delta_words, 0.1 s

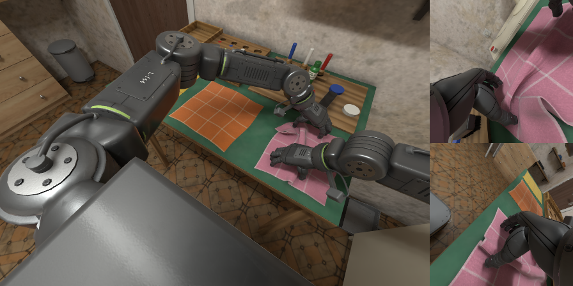R 206 455 199, 13 99 4, -82 8 56, 71, tips 13 -2 105, 17 81 105, 3 81 105, -11 81 102, -23 79 90. L 308 456 343, 19 97 13, -82 8 56, 70, tips 12 2 104, 18 -80 105, 4 -81 105, -11 -81 102, -23 -82 89. Base. Head 34 57. Camera 1271, 0 84 54, 100 0 0

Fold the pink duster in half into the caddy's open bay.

R right 1 down 2 tipaway 0 close 1t500500500i500499500m500500500r500501500l500501499 L down 2 away 1 tipaway 0 close 2t500498501i500500500m500500500r500500500l500500500 B500500500
